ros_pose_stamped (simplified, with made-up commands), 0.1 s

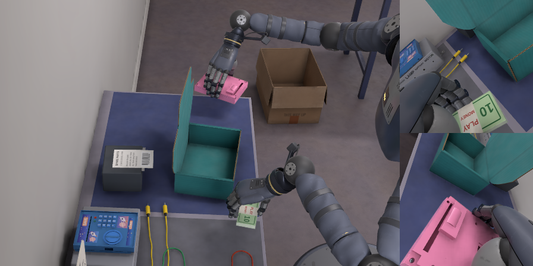R 559 -368 82, 7 1 -100, 32 95 3, 96, tips 15 -12 122, 21 113 120, 5 111 123, -12 112 119, -28 104 103. L 451 182 84, 2 -7 -100, -100 8 -3, 44, tips 14 -13 124, 21 -71 125, 4 -72 126, -12 -72 122, -27 -84 110. Base. Camera 514 1296 1249, 5 -77 -64, -99 -11 5
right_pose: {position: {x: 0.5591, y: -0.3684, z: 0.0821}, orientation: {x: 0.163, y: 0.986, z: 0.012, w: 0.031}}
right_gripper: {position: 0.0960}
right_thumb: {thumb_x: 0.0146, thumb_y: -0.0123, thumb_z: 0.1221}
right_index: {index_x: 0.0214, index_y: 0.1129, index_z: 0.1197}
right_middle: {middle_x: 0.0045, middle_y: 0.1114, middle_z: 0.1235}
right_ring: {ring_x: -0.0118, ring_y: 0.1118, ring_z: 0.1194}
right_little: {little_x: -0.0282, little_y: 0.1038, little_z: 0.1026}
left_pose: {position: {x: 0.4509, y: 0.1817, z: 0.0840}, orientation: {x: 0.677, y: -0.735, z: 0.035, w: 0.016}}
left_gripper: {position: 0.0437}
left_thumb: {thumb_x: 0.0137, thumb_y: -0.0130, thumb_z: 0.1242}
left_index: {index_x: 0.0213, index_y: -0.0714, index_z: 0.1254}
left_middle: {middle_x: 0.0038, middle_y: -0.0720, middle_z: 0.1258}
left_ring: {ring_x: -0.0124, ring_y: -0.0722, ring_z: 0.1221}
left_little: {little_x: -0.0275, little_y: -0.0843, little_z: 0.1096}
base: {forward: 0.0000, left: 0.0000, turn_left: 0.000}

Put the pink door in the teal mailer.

right_pose: {position: {x: 0.5619, y: -0.3682, z: 0.0806}, orientation: {x: 0.163, y: 0.986, z: 0.011, w: 0.029}}
right_gripper: {position: 0.0946}
right_thumb: {thumb_x: 0.0087, thumb_y: 0.0168, thumb_z: 0.1242}
right_index: {index_x: 0.0202, index_y: 0.0895, index_z: 0.1256}
right_middle: {middle_x: 0.0058, middle_y: 0.0915, middle_z: 0.1255}
right_ring: {ring_x: -0.0109, ring_y: 0.0968, ring_z: 0.1234}
right_little: {little_x: -0.0281, little_y: 0.1038, little_z: 0.1027}
left_pose: {position: {x: 0.4535, y: 0.1819, z: 0.0827}, orientation: {x: 0.677, y: -0.735, z: 0.034, w: 0.018}}
left_gripper: {position: 0.0289}
left_thumb: {thumb_x: 0.0150, thumb_y: -0.0538, thumb_z: 0.1123}
left_index: {index_x: 0.0205, index_y: -0.0495, index_z: 0.1191}
left_middle: {middle_x: 0.0042, middle_y: -0.0595, middle_z: 0.1221}
left_ring: {ring_x: -0.0119, ring_y: -0.0656, ring_z: 0.1206}
base: {forward: -0.0017, left: 0.0000, turn_left: 0.000}
